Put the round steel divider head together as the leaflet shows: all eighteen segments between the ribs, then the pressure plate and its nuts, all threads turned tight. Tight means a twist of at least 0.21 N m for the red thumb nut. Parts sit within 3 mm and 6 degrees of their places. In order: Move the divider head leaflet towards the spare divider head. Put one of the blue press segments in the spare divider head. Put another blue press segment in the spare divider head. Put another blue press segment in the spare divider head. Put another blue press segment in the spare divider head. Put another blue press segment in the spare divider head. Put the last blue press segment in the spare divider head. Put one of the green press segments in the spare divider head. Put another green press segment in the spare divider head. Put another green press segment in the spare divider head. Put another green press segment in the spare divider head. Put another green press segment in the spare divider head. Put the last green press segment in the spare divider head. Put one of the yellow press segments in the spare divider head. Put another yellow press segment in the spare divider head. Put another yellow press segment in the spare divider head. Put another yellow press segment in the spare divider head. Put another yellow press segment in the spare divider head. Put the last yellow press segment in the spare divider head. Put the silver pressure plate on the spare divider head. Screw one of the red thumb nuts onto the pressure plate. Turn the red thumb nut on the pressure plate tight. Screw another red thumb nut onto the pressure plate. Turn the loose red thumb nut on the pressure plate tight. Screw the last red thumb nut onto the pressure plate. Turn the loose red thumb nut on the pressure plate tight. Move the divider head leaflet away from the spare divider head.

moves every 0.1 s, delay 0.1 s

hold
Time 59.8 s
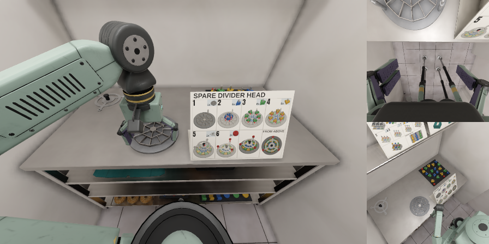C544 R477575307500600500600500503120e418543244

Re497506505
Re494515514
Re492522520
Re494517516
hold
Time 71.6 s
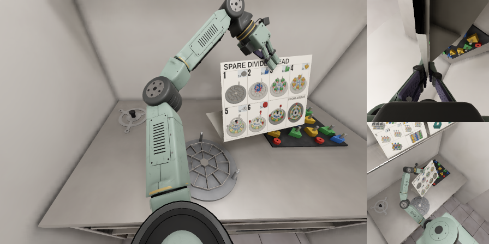C544 R585541375578560484478551583003e485552328

R464499522499496500500
R465499519499496499500
R463500518500496500500
R461500517500496500500
R461499514499497500500
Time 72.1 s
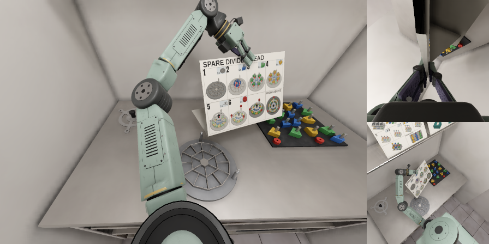C544 R565541385579560490472551581003e477552327

R461499513499497500500
R461499511500496500500
R460499509500496500500
R459499508499497499500
R459499507499497499500
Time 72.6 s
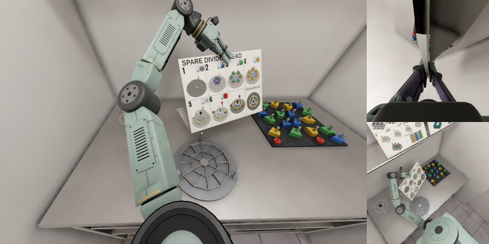C544 R544541391580560495467551580003e468553324

R460500505500497500500e481497490
R458499503500496500500
R459499502499497500500
R458500502499497500500
R459502501500497500500
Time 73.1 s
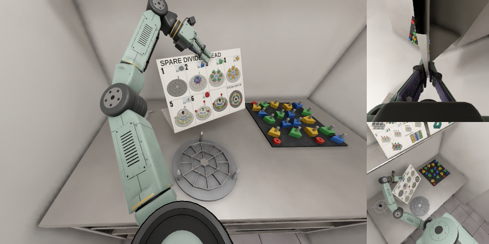C544 R522541394580560499463551577003e459552319

R462505499500497500500
R468516498499498500500
R476528498
R487536499499499500500
R495539500
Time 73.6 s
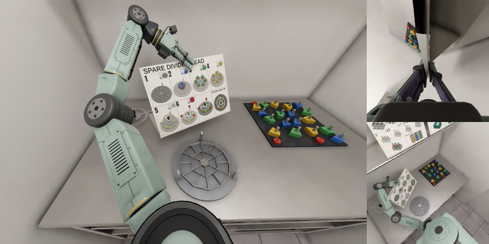C544 R506550393580560502460551576003e449557314

R500536500
R500529500
R500517499
R500505499
hold
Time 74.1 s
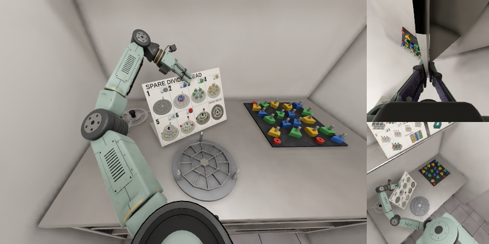C544 R506565393580560503459551576003e442569312

hold
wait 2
R500501500
R500503500
R499505500
R499504499
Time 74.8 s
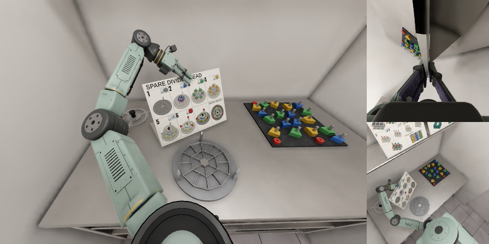C544 R506565393580560503459551576003e442569312

R500503499
R500502500
hold
R500501500499500500500
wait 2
R500500500
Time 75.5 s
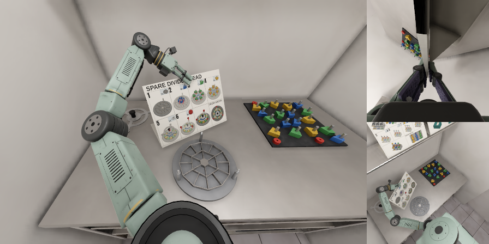C544 R505567393580560502460551576003e441570312

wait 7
R500500500500500500514
hold
hold
hold
R499499500500500500510
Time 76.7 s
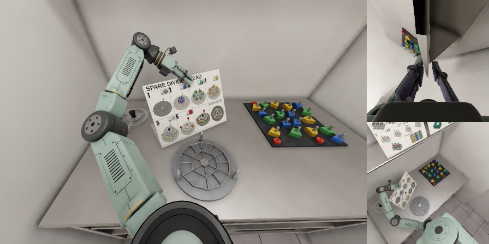C544 R505567393580560502460551576020e441570312

R494497500
R488493500
R480486499
R474480499
R470477499
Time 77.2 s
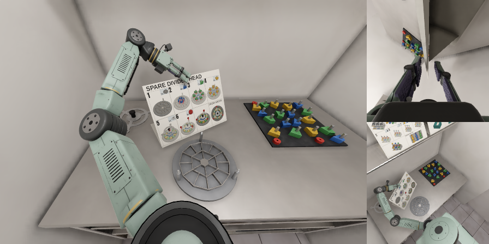C544 R499562393580560502460551576030e441568311

R472479500
R479485500
R487490500
R494495500
hold
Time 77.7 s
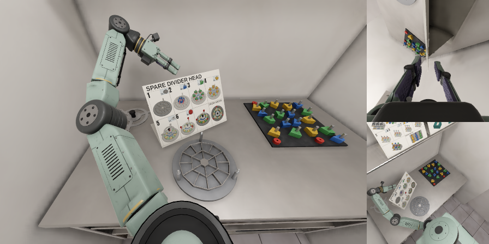C544 R488554392580559503460551576030e444560311

R500500500
hold
R500499498500500501500
R501495493500500504500
R502491486500500507500
R504487475500501513500
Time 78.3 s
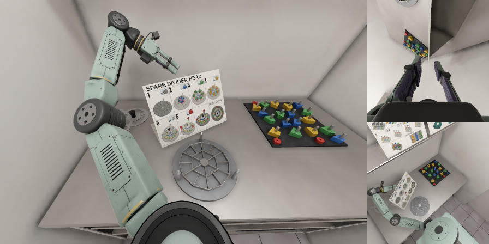C544 R488552390578563502458550576030e443559311

R505488466500501517500
R506493462500501519500
R506499461500501520500
R506505463499502520500
R506510465499502520500
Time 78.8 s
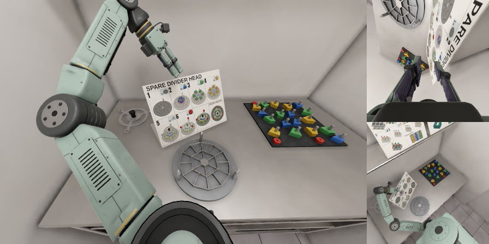C544 R491549372554584502445534577030e437549301

R505515467499502520500
R504517471500501519500
R504518474500501520500
R503517478499501519500
R501514484499501517500
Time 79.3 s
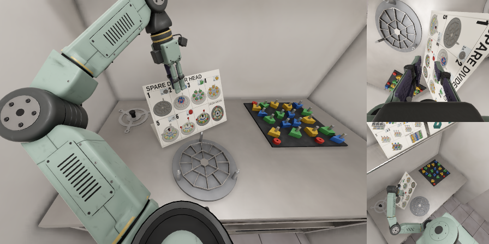C544 R494557357520598501438512578030e435541292

R500512489499501515500
R500507494500501510500
R500504497500501506500
hold
hold
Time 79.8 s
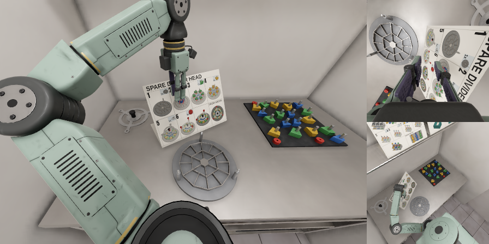C544 R494562352500600500438500579030e437536291

R500500500500500500500
B500499500
B500497500
B500494500
B499491501
B499488501
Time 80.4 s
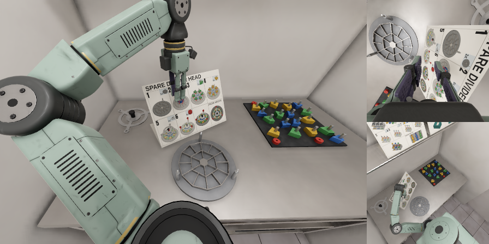C544 R494562352500600500438500579030e437536291

B499486501
B499483501
B499480502
B499477502
B499475502
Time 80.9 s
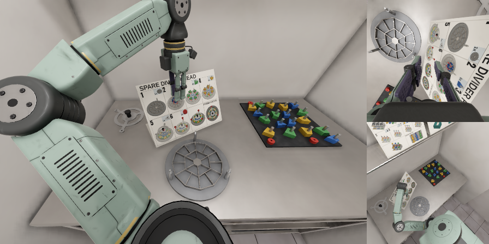C544 R494562352500600500438500579030e437536291

B499472502
B499470503
R501500500 B498468503
B498466503
B498463503
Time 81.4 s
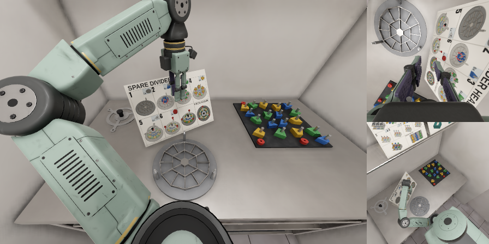C544 R494562352500600500438500579030e437536291

B498461503
B498460503
B498460503
B498458504
B498455504
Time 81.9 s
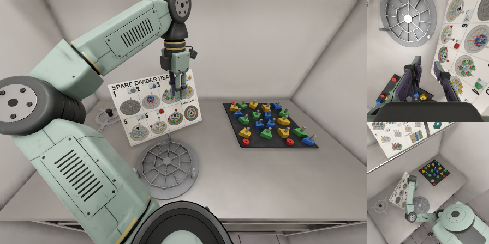C544 R494562352500600500438500579030e440536290

B498455504
B498454504
B498455504
B498454503
B498453504
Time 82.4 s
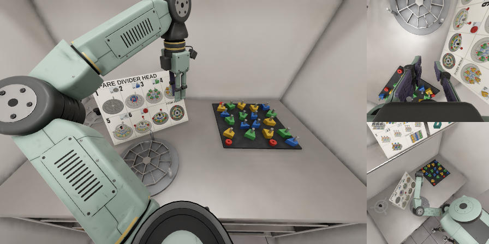C544 R494562352500600500438500579030e437536291

B497452504
B497453504
B498453504
B498455504
B498454504
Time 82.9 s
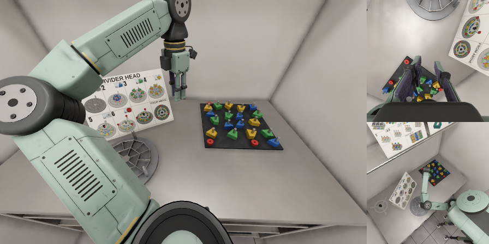C544 R494562352500600500438500579030e437536291

B498455503
B498457503
B498458503
B498459504
B498460504
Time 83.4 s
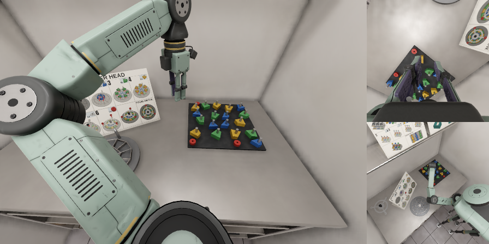C544 R494562352500600500438500579030e438536291

B498463503
B498464503
B498466503
B498468502
B498470502
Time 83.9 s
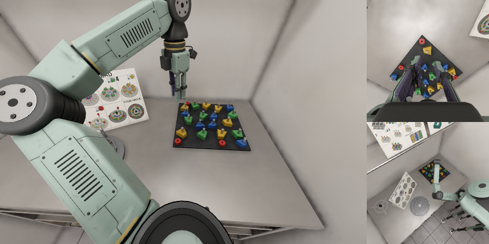C544 R494562352500600500438500579030e437536291

B499473502
B499476502
B499478502
B499480502
B499483502
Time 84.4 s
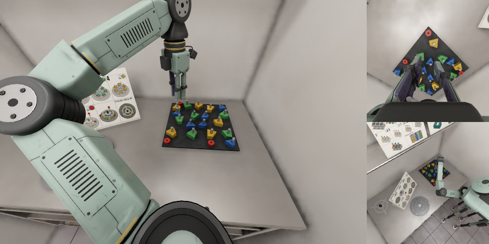C544 R494562352500600500438500579030e437536291

B499486501
B500489501
B500492500
B500495500
hold
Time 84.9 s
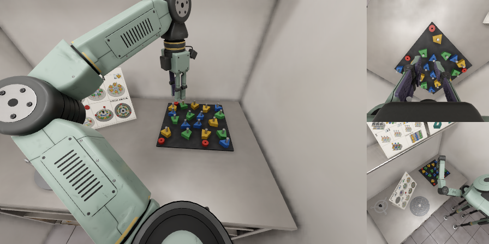C544 R494562352500600500438500579030e437536291

hold
hold
hold
hold
R507500505500501500500
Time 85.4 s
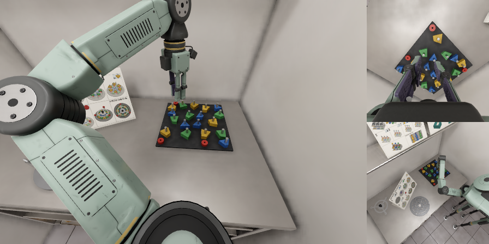C544 R494562352500600500438500579030e437536291

R516500511500503500500
R528501520500508500500
R537505526500512500500
R540515528500513500500
R538527526501512500490
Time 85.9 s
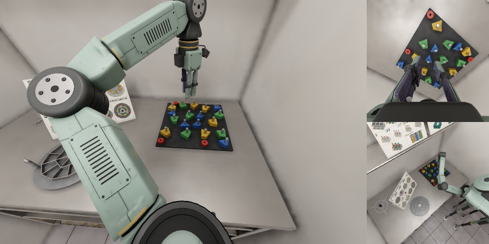C544 R506563361500600500449501586030e446536300

R531540522501509500500
R523549517501506500500
R515553511501504500500
R510554507
R505548504500501499500
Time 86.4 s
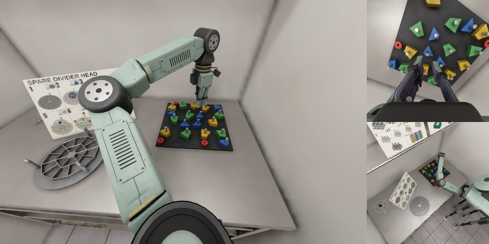C544 R519586370499600500460500592020e453545312

R502541502
R501529500
R501518500
R500508500
hold
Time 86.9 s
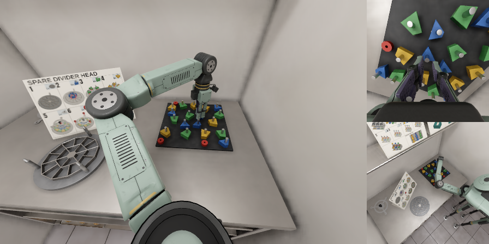C544 R520603371500600500460500592020e451554315

hold
hold
R500508499
R500516499
R500519499
R500517499
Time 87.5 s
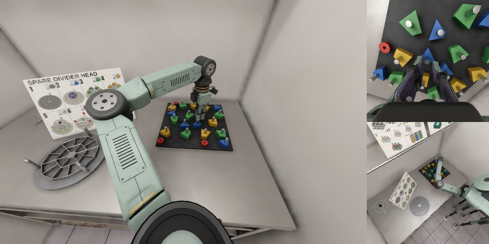C544 R520606371500600500460500592020e450555315

R499515500
R500513500
R500509500
R500506500
hold
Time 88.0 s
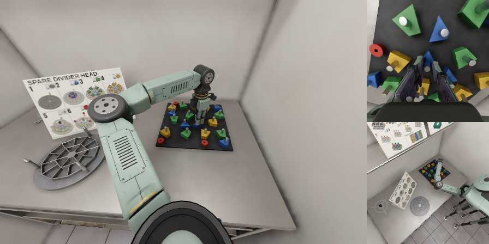C544 R520614371500600500460500592020e449559315

hold
R500500500501500500486
hold
hold
hold
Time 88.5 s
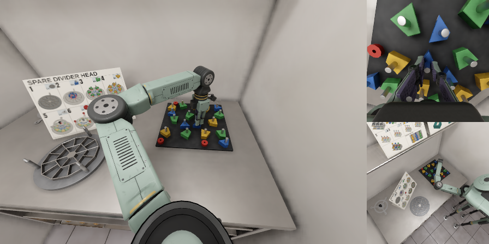C544 R520614371500600501460500592013e449559315

hold
hold
hold
hold
R500490500
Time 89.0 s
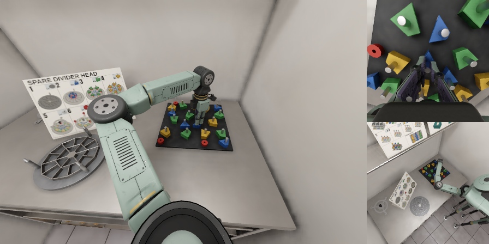C544 R520614371500600501460500592010e449559315

R499478500
R495464499
R488457496499501501500
R472465492499502501500
R456478488500502500500
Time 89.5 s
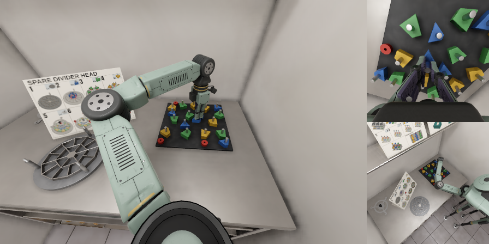C544 R518601370500600500461500592010e449553313

R446491485500503500500
R444497484499504500500
R445500484499504500500
R443500485499504500500
R443500485500504501500
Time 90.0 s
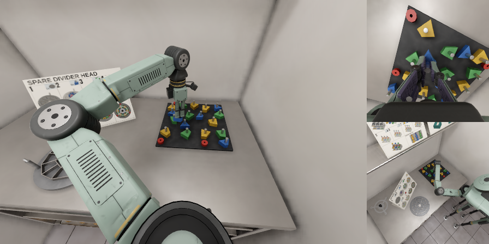C544 R492595363500600501466500594010e432553296

R443500484500504501500e477501462
R444500484499505501500e481494460
R443499484499505500500e483497461
R444500485500505500500
R444501485500505500500
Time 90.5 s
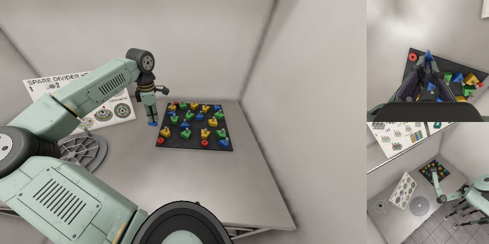C544 R462595354500600500474500597010e420554276

R445500485499505501500e491499468
R445499485500505501500e495490468
R444499484500505501500
R444500484500505500500
R443501484500505500500
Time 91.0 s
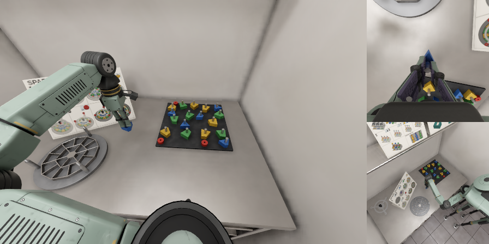C544 R432595346500600500484500599010e415554259

R445500485500505501500
R444500485500505501500e500495483
R445500485500504501500e502489486
R445500485500504501500e501495491
R444500485500504501500
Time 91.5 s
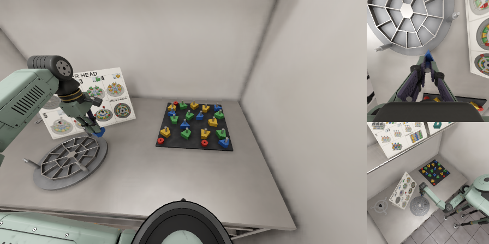C544 R403595337501600500493500600010e414554250

R444502485500504501500
R448504486500503501500
R459512489
R474519493500501501500
R487521497
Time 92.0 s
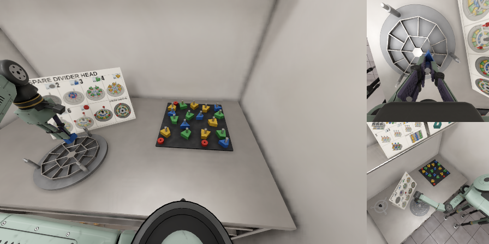C544 R376597329501600500498500600010e414557250

R496517500
R500509501
R501503500
hold
hold
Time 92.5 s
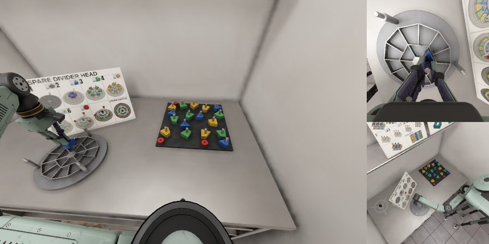C544 R372604328500600500499500600010e413560249

R500501501
R500503501
R501504501
R501505500500501500500
R500505500
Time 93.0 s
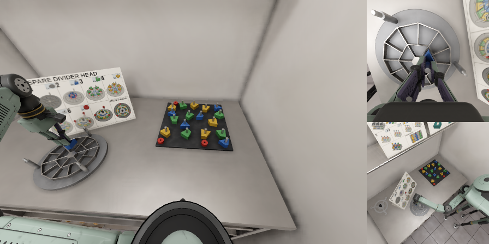C544 R372605329500600500499500600010e412561249

R500505500
R500505501
R500505500
R500505500
R500505500
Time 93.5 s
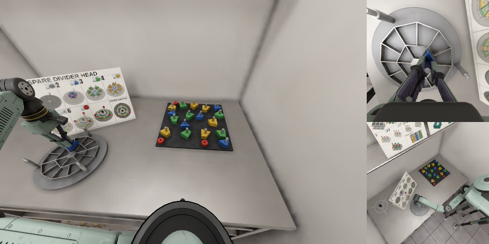C544 R372608329500600500500500600010e412562249

R500505500
R500505500
R500505500
R500505501
R500504501
